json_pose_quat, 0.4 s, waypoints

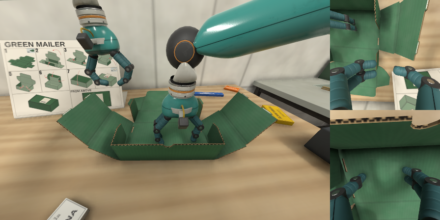R 430 -36 18, 0 1 -100, -2 100 1, 83, tips 0 -51 145, 12 46 146, -12 52 146. L 527 158 148, -2 -8 -100, -1 100 -8, 32, tips 0 25 129, 12 -24 130, -12 -24 130. Base. Head 0 33. Camera 195 0 270, 84 0 -54, 0 -100 0
{"right": {"position": [0.430, -0.036, 0.018], "rotation": [0.002, -0.009, 1.000, 0.005], "gripper": 0.083, "thumb": [0.000, -0.051, 0.145], "index": [0.012, 0.046, 0.146], "middle": [-0.012, 0.052, 0.146]}, "left": {"position": [0.527, 0.158, 0.148], "rotation": [0.011, 0.007, -0.999, 0.039], "gripper": 0.032, "thumb": [0.000, 0.025, 0.129], "index": [0.012, -0.024, 0.130], "middle": [-0.012, -0.024, 0.130]}, "base": [0.000, 0.000, 0.000], "head": [0.000, 0.577]}

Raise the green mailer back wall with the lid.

{"right": {"position": [0.429, -0.039, 0.000], "rotation": [-0.002, -0.009, 1.000, 0.005], "gripper": 0.079, "thumb": [0.000, -0.048, 0.146], "index": [0.012, 0.046, 0.147], "middle": [-0.012, 0.051, 0.147]}, "left": {"position": [0.574, 0.121, 0.097], "rotation": [0.007, 0.007, -1.000, 0.001], "gripper": 0.014, "thumb": [0.000, 0.018, 0.126], "index": [0.012, -0.017, 0.128], "middle": [-0.012, -0.016, 0.128]}}
